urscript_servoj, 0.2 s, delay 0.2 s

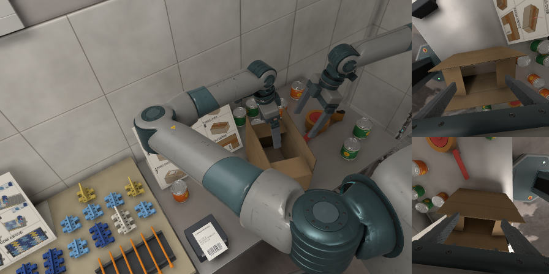R joints 91 34 -102 115 86 -61 -3, 538 -48 289, 3 31 -95, -100 10 0, 110. L joints 83 33 -90 111 86 -79 -18, 551 80 288, -1 -18 -98, 100 -9 0, 128. Torso joints 870. Base. Camera -62 427 1077, 64 -12 -76, -30 -95 -10
servoj([1.5862, 0.5852, -1.7853, 2.0045, 1.5082, -1.0628, -0.0556]) # right
rq_move(36) # right
servoj([1.4466, 0.5790, -1.5727, 1.9295, 1.4960, -1.3708, -0.3157]) # left
rq_move(0) # left
set_torso([0.870])
set_base([0.000, 0.000, 0.0000])

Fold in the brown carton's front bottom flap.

servoj([1.5754, 0.5515, -1.7843, 1.9833, 1.5031, -1.0605, -0.0554]) # right
servoj([1.3692, 0.5645, -1.6078, 1.9034, 1.4101, -1.3191, -0.3113]) # left
set_base([0.000, 0.000, 0.0001])
